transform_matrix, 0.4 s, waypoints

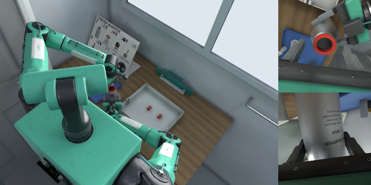R 502 290 107, 69 66 -31, -69 72 0, 79. L 497 287 201, 0 0 -100, -100 -8 0, 87. Base. Camera -99 -277 1270, 51 31 -80, 60 -79 7
right matrix: -0.220 -0.692 0.688 0.502 -0.215 0.722 0.657 0.290 -0.951 -0.004 -0.308 0.107; gripper: 0.079
left matrix: 0.080 -0.997 0.004 0.497 -0.997 -0.080 0.003 0.287 -0.003 -0.005 -1.000 0.201; gripper: 0.087
base: 0.000 0.000 0.000

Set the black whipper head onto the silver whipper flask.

right matrix: -0.219 -0.691 0.689 0.502 -0.213 0.723 0.658 0.290 -0.952 -0.003 -0.306 0.107; gripper: 0.069
left matrix: 0.212 -0.977 0.002 0.509 -0.977 -0.212 -0.002 0.420 0.003 -0.001 -1.000 0.183
